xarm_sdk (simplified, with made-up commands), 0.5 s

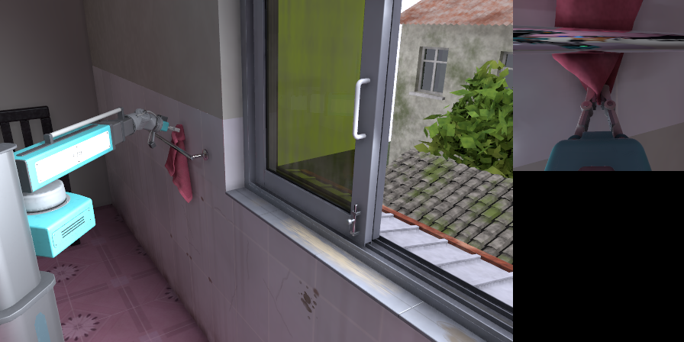R 808 -94 1081, 79 -45 -41, 50 87 1, 4. Camera -899 -886 1555, 91 23 -34, 24 -97 -1
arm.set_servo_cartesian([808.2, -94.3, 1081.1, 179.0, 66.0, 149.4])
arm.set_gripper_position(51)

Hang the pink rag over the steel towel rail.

arm.set_servo_cartesian([770.5, -56.9, 1078.9, 180.2, 65.1, 150.5])
arm.set_gripper_position(0)
